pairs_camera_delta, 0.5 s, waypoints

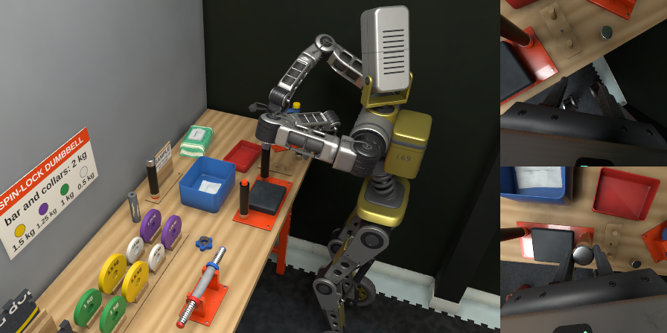R 65 -89 1726, -19 77 61, 5 -61 79, 35. L 249 -47 1768, -18 55 82, 89 -27 37, 58. Base. Camera 1183, 2 -79 -62

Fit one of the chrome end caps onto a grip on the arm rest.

R: position x=-1 y=+18 z=+15 grip=-10 | L: position x=+0 y=+0 z=+0 | base forward=+0 left=+0 turn_left=+0.0
